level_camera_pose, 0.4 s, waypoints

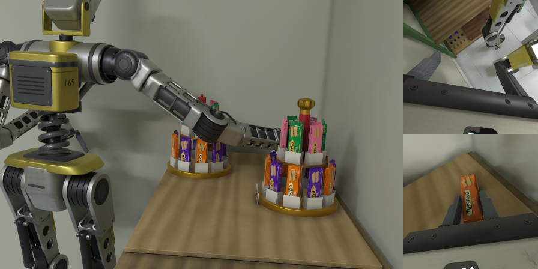R 358 400 1525, 40 50 77, 88 0 -47, 36. L -472 434 1566, 57 78 -25, -71 32 -62, 110. Base. Camera 1292, 1 20 98, 100 -4 0
R589600631540550577588500453036 L382609642557578475429532438110 B500500500

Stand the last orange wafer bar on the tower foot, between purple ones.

R569593626532548582589513457033 L382609642557578475428532438110
